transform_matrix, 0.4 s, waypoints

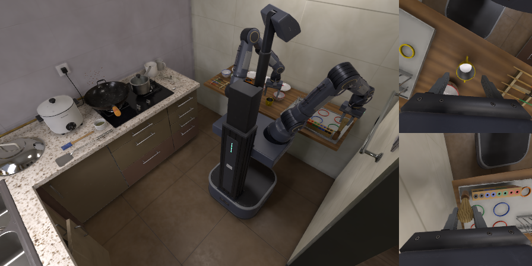R 331 -415 898, 4 -1 -100, 7 100 -1, 32. L 378 88 832, 0 1 -100, -37 93 0, 76. Base. Camera -914 -439 1782, 49 50 -72, 69 -73 -3
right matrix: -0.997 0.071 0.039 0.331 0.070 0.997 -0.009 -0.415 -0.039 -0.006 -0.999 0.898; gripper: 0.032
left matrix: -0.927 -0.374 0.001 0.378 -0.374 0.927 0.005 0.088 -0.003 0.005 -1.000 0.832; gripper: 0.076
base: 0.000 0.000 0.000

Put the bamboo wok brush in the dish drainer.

right matrix: -0.997 0.071 0.045 0.331 0.070 0.997 -0.011 -0.415 -0.045 -0.008 -0.999 0.895; gripper: 0.025
